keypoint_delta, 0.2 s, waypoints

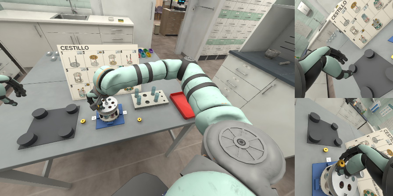R -189 379 297, 0 100 -1, -87 1 50, 22, tips 13 22 105, 21 56 106, 5 57 106. L -417 293 244, 0 100 0, 30 0 -95, 29, tips 12 -19 104, 20 -61 105, 5 -61 105. Base. Camera 495, 7 71 70, 100 -9 0

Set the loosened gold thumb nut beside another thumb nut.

R499500499489499483509499518t500500500i500501500m500500500 L499500500502500496500500505t500500500i500499500m500501500 B500500500
